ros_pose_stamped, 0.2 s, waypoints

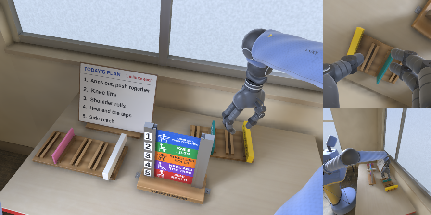R 795 -391 197, -1 0 -100, -43 90 0, 51, tips 0 -37 177, 15 36 178, -15 36 178. Camera 20 -217 900, 75 13 -65, 20 -98 5
pose: {position: {x: 0.7951, y: -0.3907, z: 0.1974}, orientation: {x: 0.220, y: -0.975, z: -0.001, w: 0.007}}
gripper: {position: 0.0508}
thumb: {thumb_x: 0.0000, thumb_y: -0.0374, thumb_z: 0.1765}
index: {index_x: 0.0152, index_y: 0.0357, index_z: 0.1779}
middle: {middle_x: -0.0152, middle_y: 0.0361, middle_z: 0.1781}

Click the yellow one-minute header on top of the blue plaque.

pose: {position: {x: 0.8176, y: -0.4197, z: 0.1637}, orientation: {x: 0.143, y: -0.990, z: 0.002, w: 0.004}}
gripper: {position: 0.0514}
thumb: {thumb_x: 0.0000, thumb_y: -0.0375, thumb_z: 0.1765}
index: {index_x: 0.0152, index_y: 0.0366, index_z: 0.1778}
middle: {middle_x: -0.0152, middle_y: 0.0365, middle_z: 0.1778}
